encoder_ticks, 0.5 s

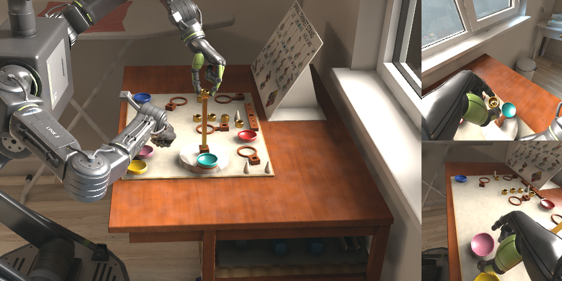R joints 72 42 -84 118 92 -48 18, 336 1 49, -41 24 -88, 50 86 0, 47, tips 15 4 124, 15 89 126, 6 43 74, -10 40 66, -22 39 60. L joints 123 33 -112 104 96 -39 69, 498 -2 231, -12 -45 -88, -97 26 0, 11, tips 15 -29 124, 15 -66 125, 7 -44 66, -10 -42 58, -22 -41 53. Torso joints 293. Base. Camera 608 -1557 982, -5 86 -50, 100 7 2
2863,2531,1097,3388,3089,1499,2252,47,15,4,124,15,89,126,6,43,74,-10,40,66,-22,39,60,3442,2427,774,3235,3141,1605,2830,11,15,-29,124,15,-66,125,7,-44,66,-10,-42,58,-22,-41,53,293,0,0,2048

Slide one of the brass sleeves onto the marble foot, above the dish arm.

2862,2530,1097,3388,3089,1500,2252,47,15,4,125,15,89,126,6,43,74,-10,40,66,-21,39,60,3370,2418,697,3271,2953,1704,2962,0,16,-37,122,16,-57,123,7,-44,65,-10,-43,58,-22,-41,52,294,0,0,2048
